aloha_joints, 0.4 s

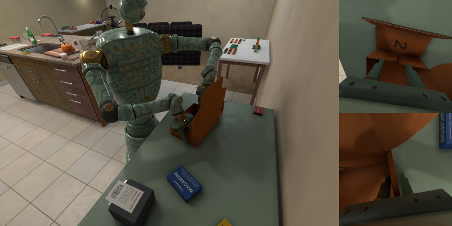R joints 71 16 -81 89 69 -97 -91, 560 -32 28, 43 3 -90, 21 -97 7, 26. L joints 100 42 -105 103 116 -91 7, 482 196 83, -3 -2 -100, 99 16 -3, 59. Torso joints 288. Base. Camera 960 -458 638, -62 50 -60, 65 76 -5
[1.744, 0.735, -1.827, 1.800, 2.021, -1.581, 0.124, 0.53, 1.247, 0.283, -1.414, 1.561, 1.198, -1.687, -1.586, 0.23, 0.288, 0.000, 0.000, 0.000]

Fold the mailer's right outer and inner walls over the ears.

[1.740, 0.733, -1.827, 1.796, 2.015, -1.577, 0.123, 0.53, 1.239, 0.287, -1.422, 1.572, 1.141, -1.667, -1.573, 0.23, 0.288, 0.000, 0.000, 0.000]
